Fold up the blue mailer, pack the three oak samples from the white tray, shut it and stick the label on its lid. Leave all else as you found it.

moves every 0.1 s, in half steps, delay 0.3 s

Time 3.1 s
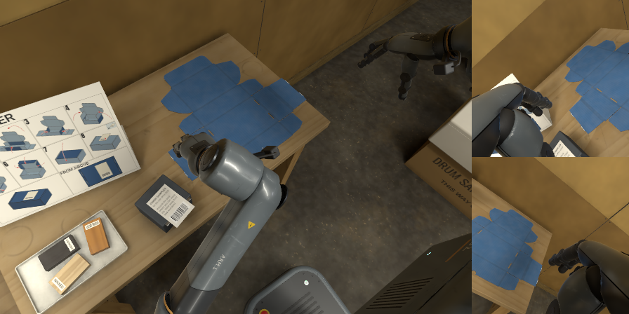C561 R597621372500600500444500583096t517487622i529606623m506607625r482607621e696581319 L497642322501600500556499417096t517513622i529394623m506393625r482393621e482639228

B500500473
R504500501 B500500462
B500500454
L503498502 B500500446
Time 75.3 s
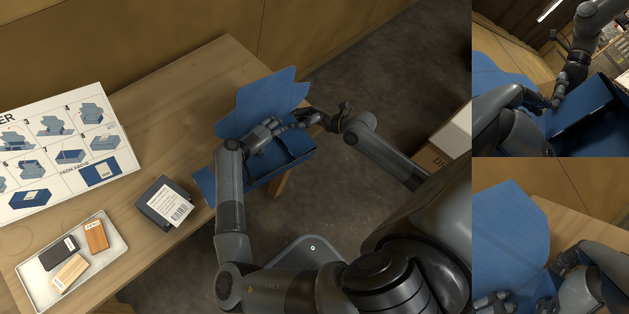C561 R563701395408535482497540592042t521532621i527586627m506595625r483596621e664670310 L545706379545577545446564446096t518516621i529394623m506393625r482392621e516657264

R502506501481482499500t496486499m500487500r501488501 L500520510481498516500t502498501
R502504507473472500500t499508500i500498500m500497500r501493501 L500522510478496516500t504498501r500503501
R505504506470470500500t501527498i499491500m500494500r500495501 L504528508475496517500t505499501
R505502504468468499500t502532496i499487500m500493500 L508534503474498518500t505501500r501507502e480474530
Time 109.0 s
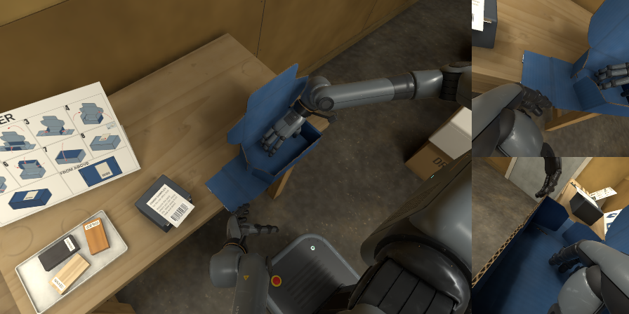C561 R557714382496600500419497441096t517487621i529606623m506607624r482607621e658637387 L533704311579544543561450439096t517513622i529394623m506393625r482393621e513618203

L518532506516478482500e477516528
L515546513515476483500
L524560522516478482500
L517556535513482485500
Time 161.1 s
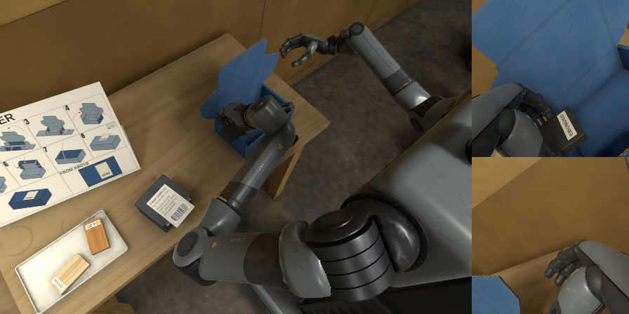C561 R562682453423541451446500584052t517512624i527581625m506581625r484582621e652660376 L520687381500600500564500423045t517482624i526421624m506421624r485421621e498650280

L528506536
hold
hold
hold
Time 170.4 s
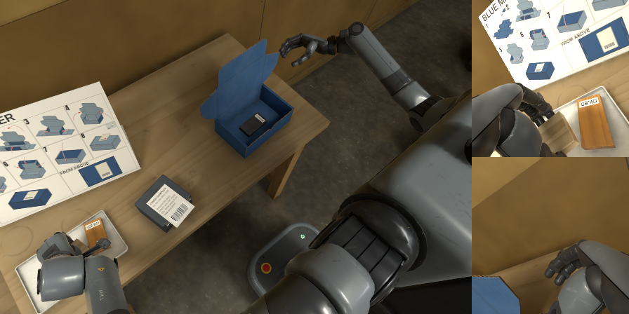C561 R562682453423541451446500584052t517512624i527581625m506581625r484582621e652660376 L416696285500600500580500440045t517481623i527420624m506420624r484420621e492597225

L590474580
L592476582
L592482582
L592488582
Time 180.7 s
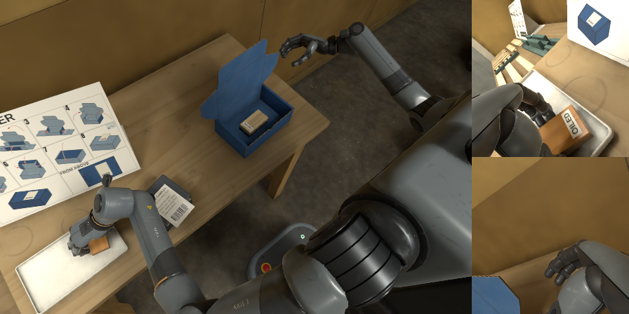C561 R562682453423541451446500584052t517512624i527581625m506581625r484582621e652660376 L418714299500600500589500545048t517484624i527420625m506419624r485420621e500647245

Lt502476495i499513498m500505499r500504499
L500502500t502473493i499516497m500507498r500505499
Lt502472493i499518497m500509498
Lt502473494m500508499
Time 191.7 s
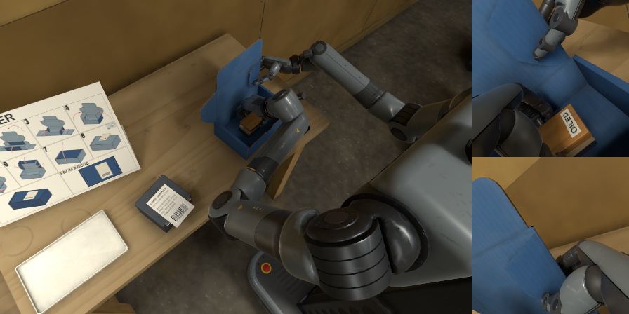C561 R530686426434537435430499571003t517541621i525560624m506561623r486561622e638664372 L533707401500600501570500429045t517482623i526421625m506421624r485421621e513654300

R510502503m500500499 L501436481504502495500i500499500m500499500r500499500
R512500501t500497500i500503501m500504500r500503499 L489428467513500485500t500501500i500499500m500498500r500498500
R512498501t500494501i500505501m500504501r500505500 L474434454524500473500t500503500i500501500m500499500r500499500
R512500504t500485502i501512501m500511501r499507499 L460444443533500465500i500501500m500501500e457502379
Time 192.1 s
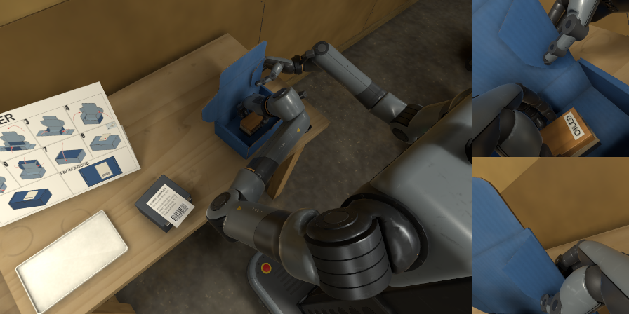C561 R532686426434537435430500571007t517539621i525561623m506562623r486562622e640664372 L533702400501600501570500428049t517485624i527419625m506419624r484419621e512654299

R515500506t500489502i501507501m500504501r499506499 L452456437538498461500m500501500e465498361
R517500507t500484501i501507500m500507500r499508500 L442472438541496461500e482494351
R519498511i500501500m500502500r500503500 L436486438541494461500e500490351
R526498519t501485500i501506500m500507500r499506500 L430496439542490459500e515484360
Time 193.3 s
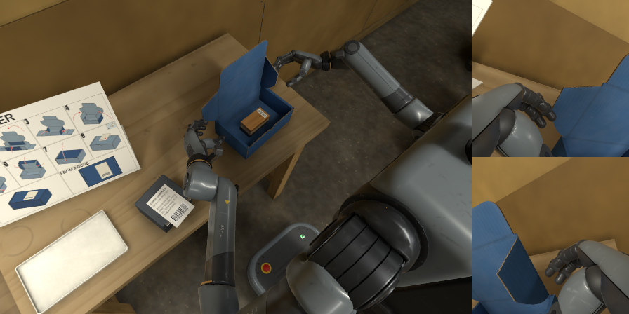C561 R557684430429549450436485576058t517510623i527585625m506584624r484584621e655665365 L494685372551546572581500442052t517488624i527420625m506419624r484418621e509651236

R486494408555504510500i500505499r499507500 L448506571501494498500
R457494407552508513500 L486502567500496500500
R430494412551514515500 L522502558
R412496431550520517500r500501500e479502450 L526502536
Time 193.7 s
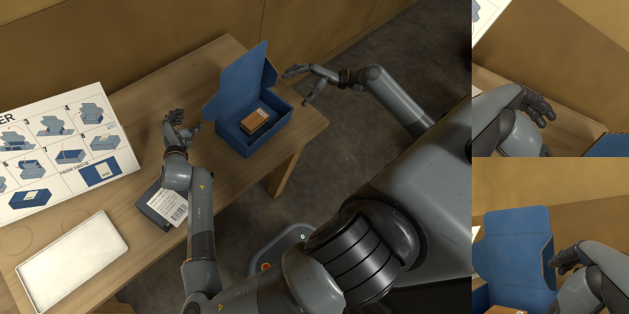C561 R564682413425561474440454565095t517491623i529603625m506603624r483601621e668666342 L477686384550538578584500446052t517488624i527419625m506419624r484418621e502651249

R407500457547520517500e480506493
R416510483538516515500e474514523 L500500503
R428516504529514511500
R438520517525512510500e406520476
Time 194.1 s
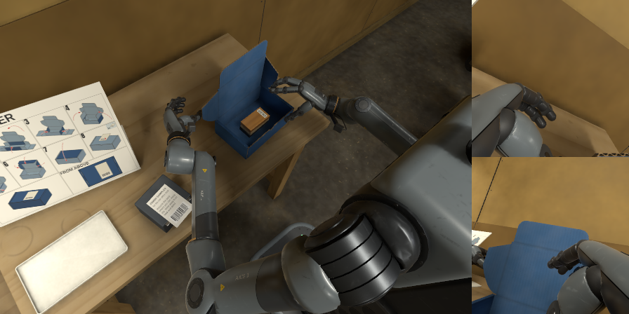C561 R548680398417556507454426548096t517490623i528601625m506604624r482604621e665666324 L479686394549537579585500447052t517488624i527419625m506419624r484418621e504655260

R441528526522510511500e387516475
R446538530517508510500e401510500
R461544526512504507500e434506519
R480542520e464504523
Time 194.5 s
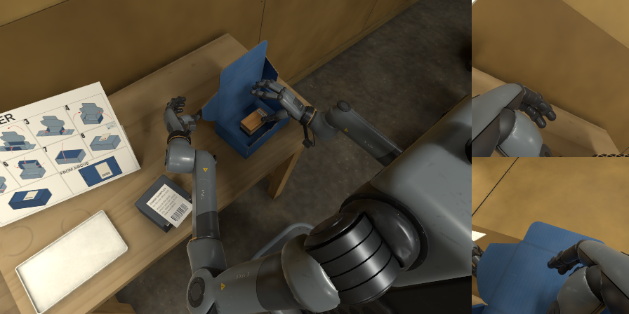C561 R533684400414544527466413535096t517490623i528601625m506604624r482604621e652670324 L479686394549538579585500447052t517488624i527419625m506419624r484418621e504655260

R492526511502500501500e485502517
hold
Rt498489497
Rt498487496
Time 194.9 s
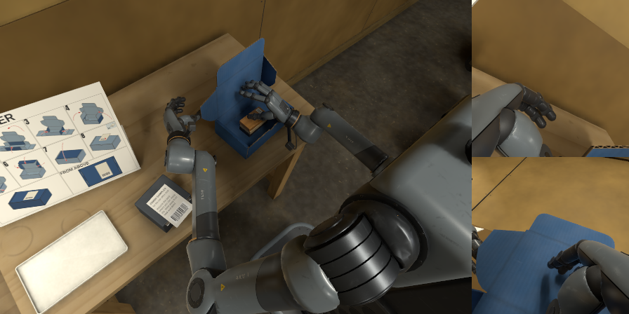C561 R525691405413537532472409529088t518498625i528601625m506604624r482604621e637672326 L479686394549538579585500447052t517488624i527419625m506419624r484418621e504655260

Rt498485496
Rt498483495
Rt498482494 L498502503
Rt498482493
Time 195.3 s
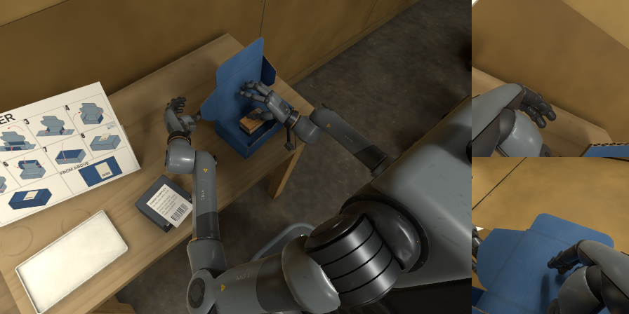C561 R525691405413537532472409529087t518499624i528601625m506604624r482604621e636672327 L479686394549538579585500447052t517488624i527419625m506419624r484418621e504655260

Rt498481493
hold
Rt498484495
Rt498486496
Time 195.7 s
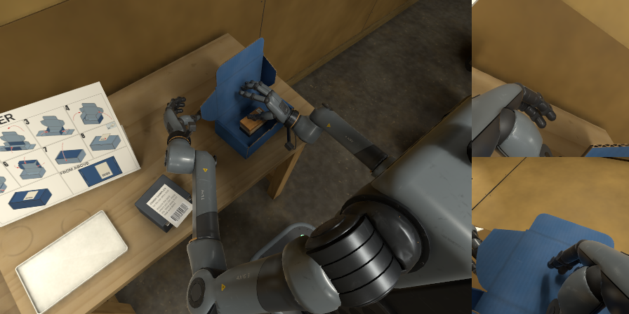C561 R525691405413537532472409529090t518496623i528601625m506604624r482604621e636672327 L479686394549538579585500447052t517488624i527419625m506419624r484418621e504655260

hold
Rt499487496
Rt499488497
hold
R500514503t499489497
hold
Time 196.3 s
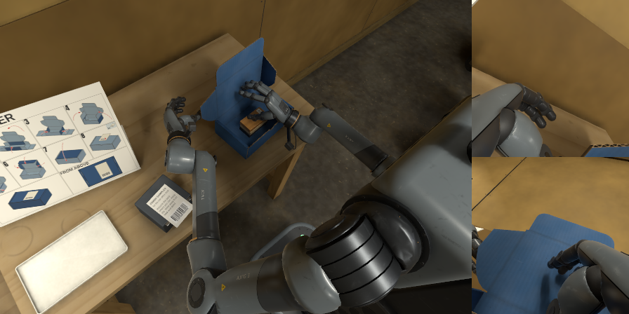C561 R525691405413537532472409529090t518495623i529601625m506604624r482604621e637672327 L479686394549538579585500447052t517488624i527419625m506419624r484418621e504655260

hold
Rt498488497
Rt498489497
hold
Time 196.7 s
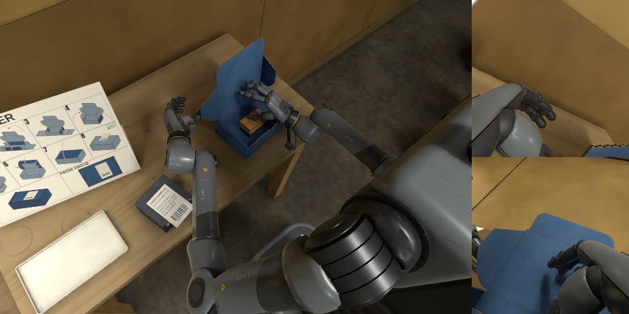C561 R525691405413537532472409529089t518497623i529601625m506604624r482604621e637672327 L479686394549538579585500447052t517488624i527419625m506419624r484418621e504655260

hold
Rt498490498
hold
hold
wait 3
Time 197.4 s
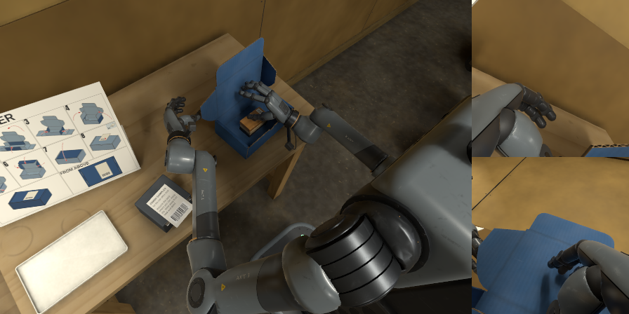C561 R525691405413538532472409530088t518498624i529601625m506604624r482604621e637672327 L479686394549538579585500447052t517488624i527419625m506419624r484418621e504655260

Rt499488496
hold
hold
hold
Rt498491498
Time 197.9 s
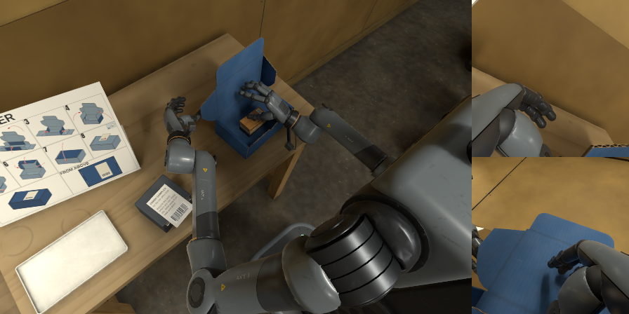C561 R525691405413537532472409529089t518497623i529601625m506604624r482604621e636672327 L479686394549538579585500447052t517488624i527419625m506419624r484418621e504655260

Rt498492498
hold
Rt498493498
Rt498494499
hold
Rt498495499
Rt498495499
Rt499496499
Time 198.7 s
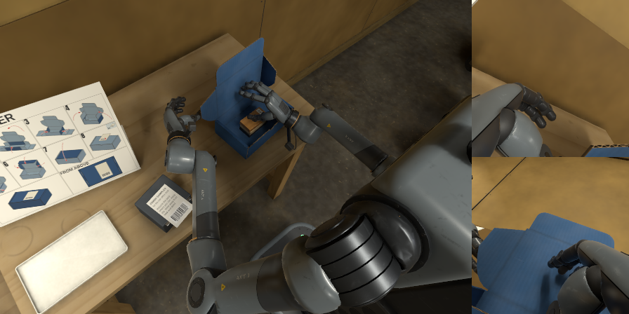C561 R525691405413538532471409530089t518498623i529602625m506604624r482604621e637672327 L479686394549538579585500447052t517488624i527419625m506419624r484418621e504655260

Rt499496500
hold
hold
L516504485
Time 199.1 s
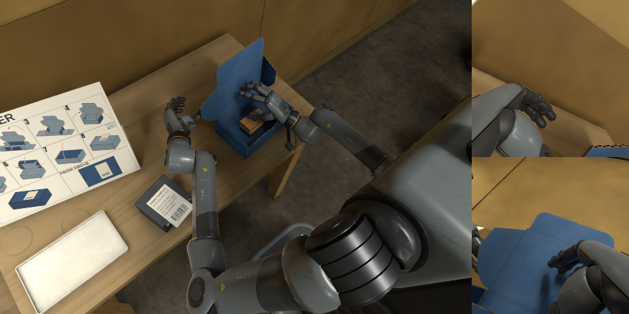C561 R525691405413538532471409530087t518499623i529602625m506604624r482604621e636672327 L479686394549538579585500447052t517488624i527419625m506419624r484418621e504655260

Rr500499500 L532506469
L544506467500508500500
L548502475501514498500
L551504488501518498500
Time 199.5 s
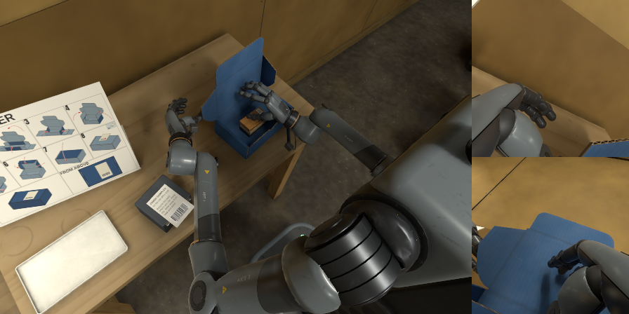C561 R525692405413538532472409529086t518501624i529602625m506604624r482604621e636672327 L481687392549538579585500447052t517487624i527419625m506419624r484418621e505656259

L553504499500520500500
Rt501494499 L555500510500518500500t500502500
Rr500501500 L553500519498516499500
L547500527500512500500t501504500
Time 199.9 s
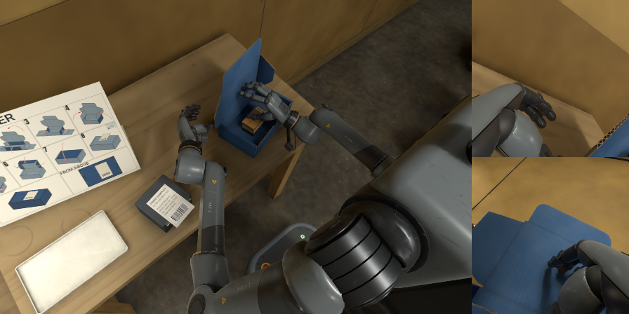C561 R525692405413537532472409529085t517501624i529602625m506604624r482603621e636672327 L492687387557537574579500439050t517486624i527419625m506419624r484418621e505654252

Rt502494499 L540500529500506500500t501499500i500503500m500503500r500503500
L533502529t501498500i500502500m500501500r500505500
L524500528t501492500i500504500m500502500r501506500
L517498525t501492500i500505500m500503500r500505500
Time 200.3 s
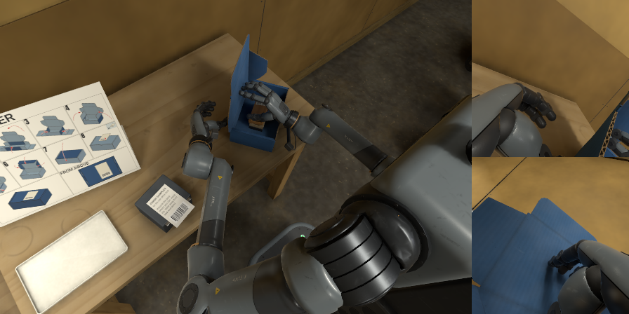C561 R525692405413537532472409529087t517500624i529603625m506604624r482604621e636672327 L503687391564537567572500431050t516486623i527419625m506419624r484418621e501651255

L512500521t501493499i500506499m500504499r500504500
L509500519t501494499i499507499m500505500r500504500
L507500518t501494499i500506499m500505500r500505500
Rt499496499i500502499 L504500515t501494499i500505500m500505500
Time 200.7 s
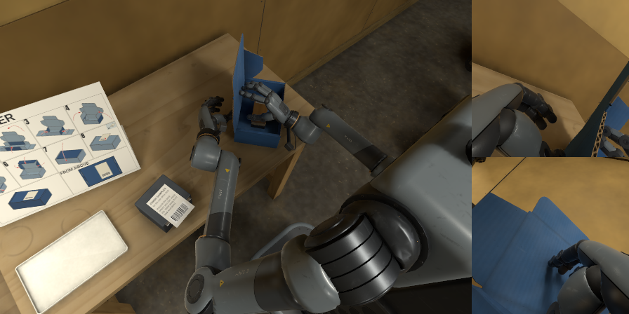C561 R525692405413537532472409530088t519499624i529603625m506604624r482604621e636672327 L507687396565537567572500430035t516475623i526424625m506422624r485425621e503655260

L499502512t501494498i500505499m500505499r500504500
L499500509t501493498i500506499m500505499r500504500
Rt499497500 L500500510t500493498i500505499
L500500510t499506503i500500501m500502501r500504500
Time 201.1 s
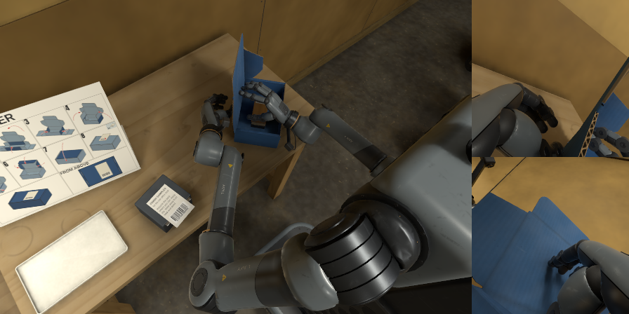C561 R525692405413537532472409530088t519499623i529602625m506604624r482604621e636672327 L509687400564537567572500431021t518467621i525432624m506429624r485430621e505656263

Rt499497500i500504498 L499500509t499507504i500499502m500502502r500505500
L499502509t499505503i500500501m500503501
Rt499497499i501505498 L499502509i500503501m500505500r500503500
L501500506t500498500i500501500m500501500
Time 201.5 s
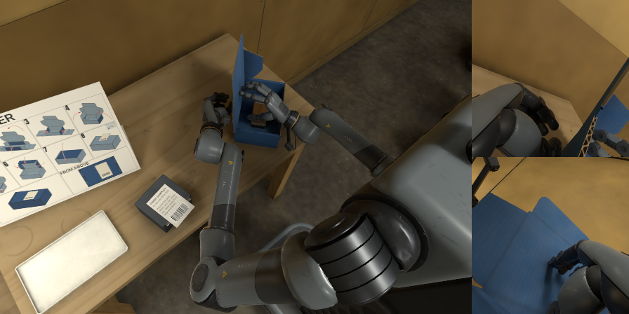C561 R525692405413537532472409530088t518498624i529601625m506604624r482604621e636672327 L509687402564537567572500431015t517465622i525435624m506433624r486435621e505657265

Rt499496499 Lt501490497i500505498m500503499
Ri501505498 Lt500499500i500502500m500502500
Lt500498500i500502500
Lt500494498i500504499m500502499
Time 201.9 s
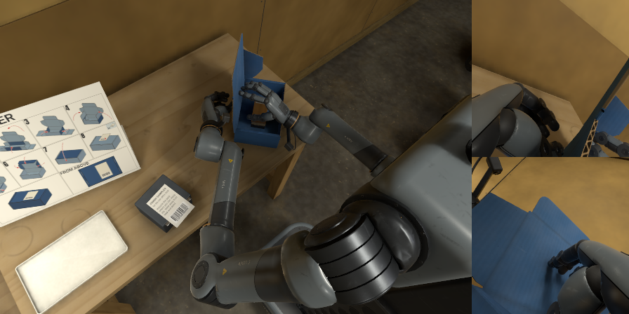C561 R525692405413538532471409530088t518499624i529602625m506604624r482604621e636672327 L509687403564537567572500431014t517467623i525437625m506436625r486439621e505657266

Ri501506497 Lt500503501i500500501m500501500
Rt498497499 Li500499501
hold
L498500499t500505500i500497500m500497500r500497500
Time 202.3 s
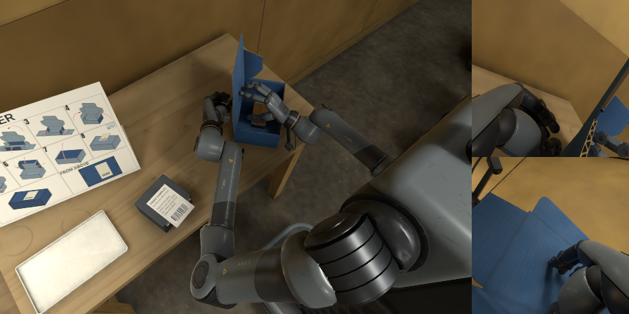C561 R525692405413538532472409530088t518498624i529602625m506604624r482604621e636672327 L509687403564537567572500431004t517461622i525441624m506439624r486439621e505657266

L499500494
L499500492t500505500i500495500m500496500r500496500
Rt499497500i501505497 L499500492t500504500m500497500r500497500
Ri501506497 L499502492t500505500i500495500m500496500r500495500
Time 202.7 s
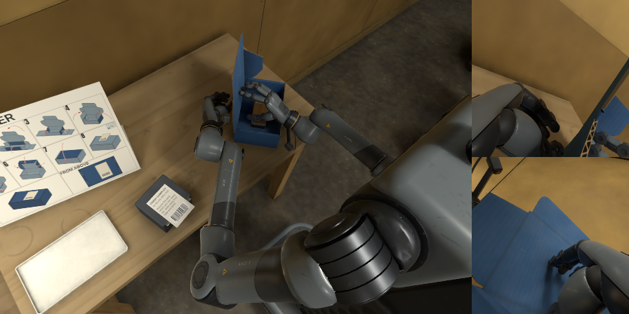C561 R525692405413538532471409530088t518499623i529604624m506604624r482604621e636672327 L509687403564537567572500431014t517468623i525438625m506438624r486437621e505657266

L500502490t500506500m500496500
Rt499496499i501506497 L498500489t500508501i500496500m500496500r500496500
Ri501506497 L498500486t500511501i500496500m500496500r500496500
Ri501506497 L498500486t500512501i500496500m500496500r500496500
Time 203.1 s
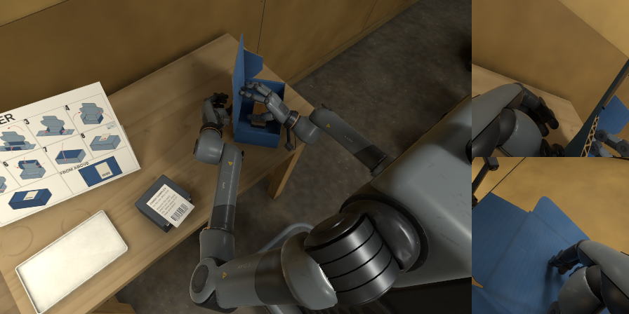C561 R525692405413538532471409530089t518499624i529604624m506604624r482604621e636672327 L509687401564537567572500431021t517471623i525433625m506433624r486432621e505657264

Ri501506497 L496500485t499514501i500496500m500495500r500496500
Ri501506497 L494500481t500514501i500497500r500497500
Rt500496499 L491500479t500516500i500495500m500496500r500496500
L478496472499500502500t500515500m500497500r500496500
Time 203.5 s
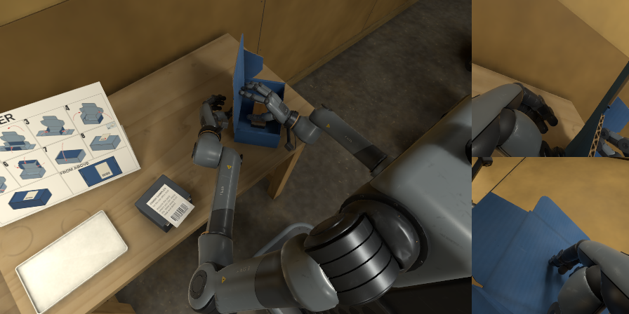C561 R525692405413538532472409530089t518499624i529605624m506604624r482604621e636672327 L508687398564537567572500431031t517475623i526428625m506428624r485428621e505656262

L460492463496500502500t500517499i501494500m500494500r499494500
L444478464492496507500t500509500i500498500m500498500r500498500
L436462476488492513500t500496500e463454476
L438444500485494521500t500490501i500501500e454446499
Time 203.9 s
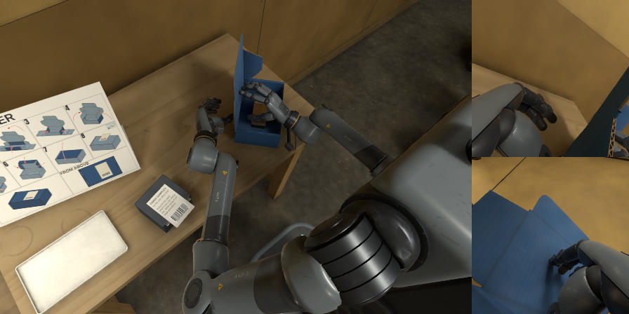C561 R525692405413537532472409530090t518499623i529606623m506604624r482604621e636672327 L504687392564538567572500431051t517490623i526423625m506423624r485423621e502654258

L442426532487500528500t500491500
Ri500504497 L458414561489504529500t500495500
Ri500504498 L480410575489504529500
Ri500503498 L512410578489502529500
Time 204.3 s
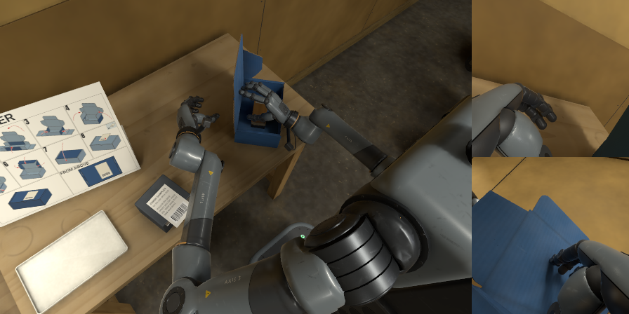C561 R525692405413538532472409530090t518499623i529606623m506604624r482604621e636672327 L491677389556551565575503434051t517489624i526421625m506421624r485421621e494644253

L546414576490500527500e486478581
L567424574491498523500e498490588
L576446573493496517500e510500591
L581462572495498511500e519504593
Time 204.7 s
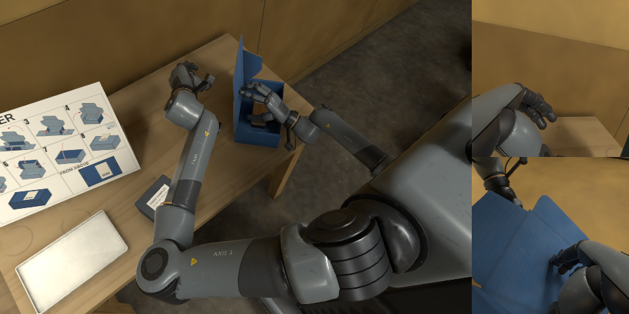C561 R525692405413538532472409530090t518499623i529606623m506604624r482604621e636672327 L489659405545567559571513431048t517486624i526421625m506421624r485421621e485633267

L583474570495498506500e526504590
Ri500503498 L567484554
L534494528
Rt499496499
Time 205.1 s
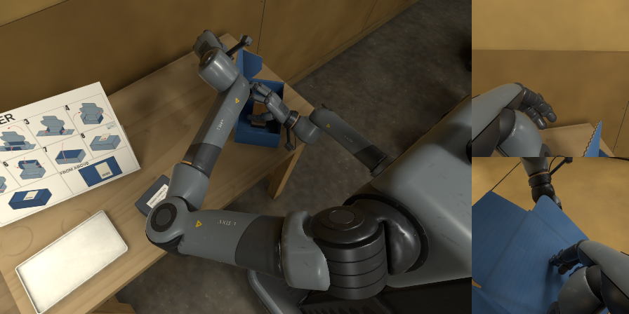C561 R525692405413538532472409530090t518499623i529606623m506604624r482604621e636672327 L505648421536575556571517432048t517485624i526421625m506421624r485421621e486631287

Lt501501500
Rt498496499 Lt502501500
L500500500
Lt501502501
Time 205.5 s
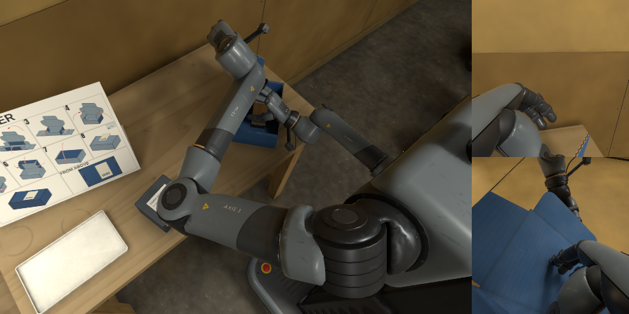C561 R525692405413537532472409530090t518499623i529606623m506604624r482604621e636672326 L511647426535575556571517432046t516484623i526421625m506421624r485421621e489632296

Lt501503501
hold
hold
hold
Lt501503500
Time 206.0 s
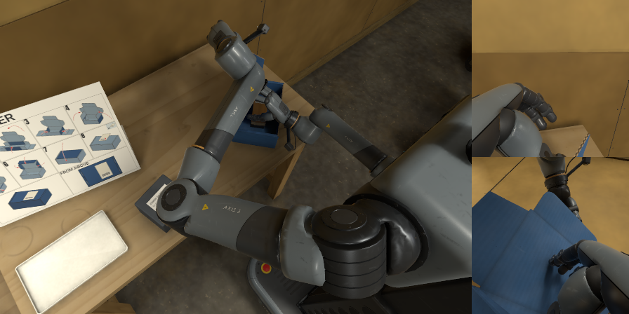C561 R525692405413537532472409530090t518499623i529606623m506604624r482604621e636672326 L511647426535575556571517432046t517484624i526421625m506421624r485421621e489632296

hold
hold
Lt501504499
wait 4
Lt501504501
hold
hold
Rt499496500
hold
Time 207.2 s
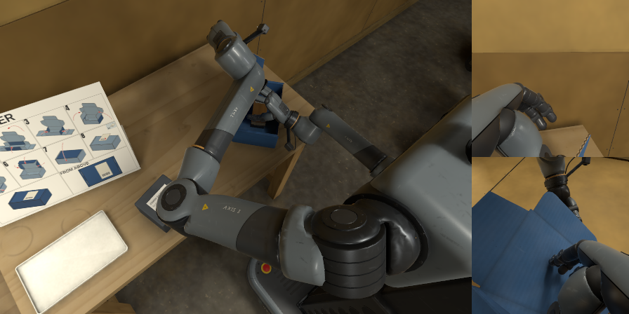C561 R525692405413537532472409530090t518499623i529606623m506604624r482604621e636672326 L511647426535575556571517432047t517485623i526421625m506421624r485421621e489632296

hold
hold
hold
Ri500503498 Lt500503500
hold
Lt500502500
hold
hold
Ri500502498
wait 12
Rt500497499
Lt500502501
hold
hold
hold
Lt499502500
Lt499502499
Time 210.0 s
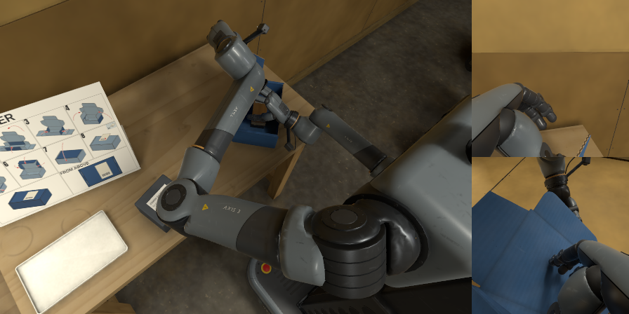C561 R525692405413537532472409530090t518498624i529606623m506604624r482604621e636672326 L511647426535575556571517432047t516484624i526421625m506421624r485421621e489632296

hold
Lt500503499
hold
Rt499497499
R508492503e523502512 L486500492t501506500i500498500m500498500r500498500
R525470510498496493500e564502534 L456500473501498498500t501507500
R544454515493494492500t499496500i500502499e596498552 L437504447502494497500t500504500m500498500r500498500
R559450514492492494500t499495500i500499500e608488559 L442512416506488492500t500499500
R573456519489488495500t500505501i500496500m500494500r500495500e608476562 L456522394507482488500
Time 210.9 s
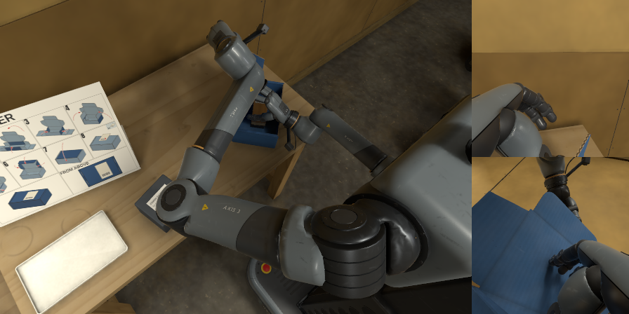C561 R526691405413537532472409530091t518497623i529605624m506604624r482604621e637672327 L510647425535575556571517432049t517486623i526421625m506421624r485421621e489632295

R588466529484484495500t500507501i499492500r501490500e609462567 L466534384508480486500
R590482546479482495500t500507500i499491499m500491500r501489500 L475546388509482484500
R585496570478484494500t500504500r500495500 L485562392510482483500t500499500
R572506587474484491500t500508500i499493499m500491500r501494500 L493576398509482481500
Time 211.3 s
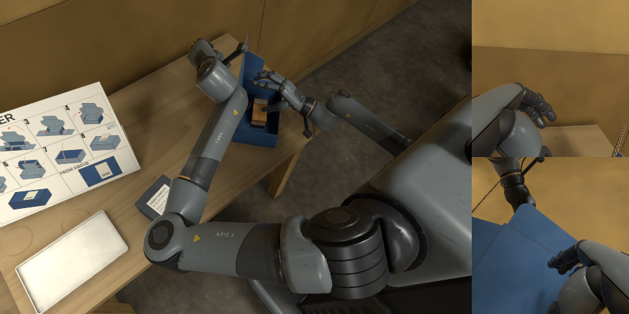C561 R538682409413544524465413534091t517494623i528600625m506602624r482603621e659669340 L498649409534571561578515439053t517489623i527420625m506419624r484419621e486634276

R555516597473484490500t500512500i499490500m500488500r501490500e522454593 L501586407509484481500
R533520604471484492500t500506500i499494500m500489500r501489500e493462599 L509596420509484484500
R509526610471484492500t500504500i500495500m500495500r500495500e459472601 L518608434508482486500
R489534601471486492500t500502500i500498500m500500501r500497500e434480593 L527614450507480488500
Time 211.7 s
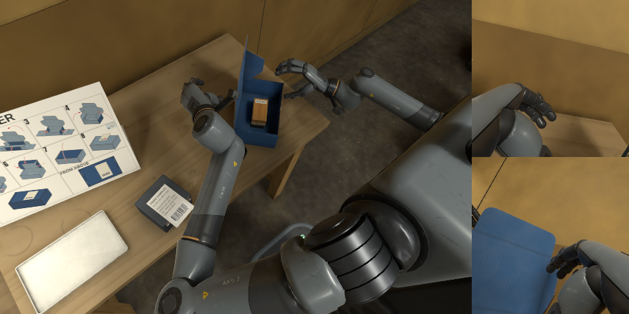C561 R556681422414551505456421543072t517503624i527589625m506592624r483592621e676659356 L495661385533563570587509451052t517488623i527420625m506419624r484419621e494643250

R477542582474488491500t500511500i500494500m500499500e425486576 L533616465507482490500
R470552548480492493500t500502500i500499500m500498500e425496552 L537608483505486494500
R463558517485494494500t500506499i500496499m500496499 L541596505502490497500
R467550498491496496500t500497500i500502500m500499500 L539574531501492498500
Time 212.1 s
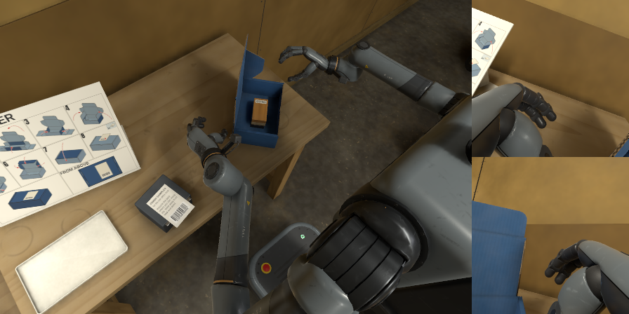C561 R559687443418555483445435553056t517510624i527582625m506583625r484583621e668653377 L498683371530555578593502463052t517488623i527420625m506419624r484419621e517656236

R481528496 L536554556
L526528556e526522559
R502502501 L512510531
Rt500499500
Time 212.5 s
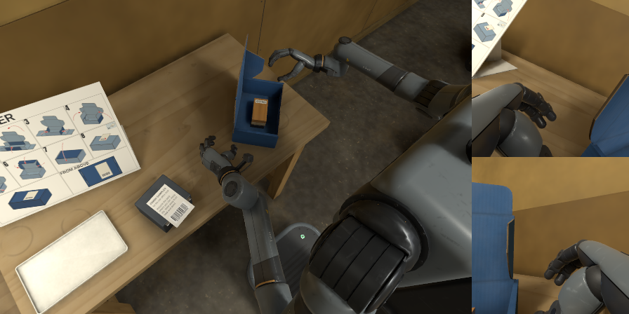C561 R552697449422555472440444557046t517516623i526578624m506580624r484581621e653653385 L507703371525553581596500471052t517488623i527420625m506419624r484419621e543667241

hold
hold
hold
L502500501
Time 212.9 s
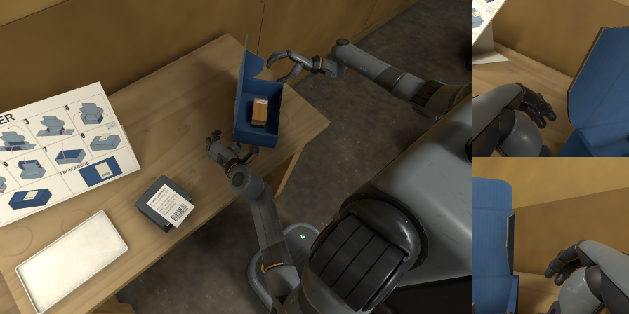C561 R552699449422556472440444557051t517513624i527581625m506581625r484581621e652654385 L510707379525553581596500471052t517488623i527420625m506419624r484419621e546670249

hold
hold
hold
R496502485 L504498515
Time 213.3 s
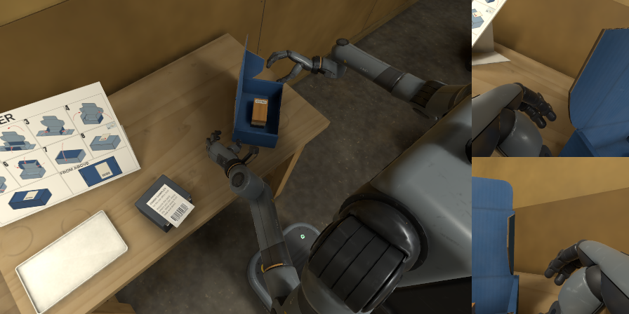C561 R552699449422556472440444557051t517513624i527581625m506581625r484581621e652654385 L510707379525553581596500471052t517488623i527420625m506419624r484419621e546670249

R494504471500502500500 L506498529
R501504471499504502500 L500498524500504500500
R513500479499506502500 L489500512500508500500
R519500474500508500500 L477500511500512500500
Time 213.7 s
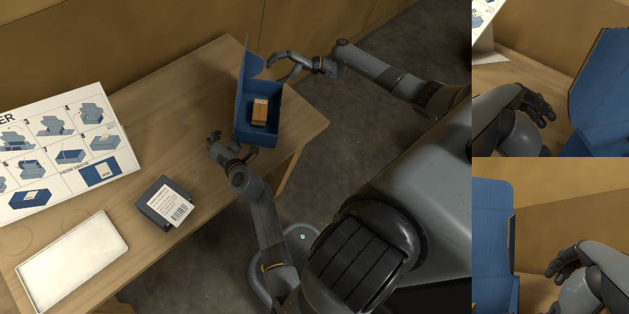C561 R551699448422556472440444557052t517513624i527581625m506581625r484581621e653654384 L510707380525553581596500471052t517488623i527420625m506419624r484419621e546670250

R525500466500510500500t501498500 L472500514500514500500t501500501
R529500460500512500500t502498500 L470500518500516500500
R530500455500514500500e559500456 L469500522500518500500
R528500451499516502500t502498500e556498454 L471500526499518502500
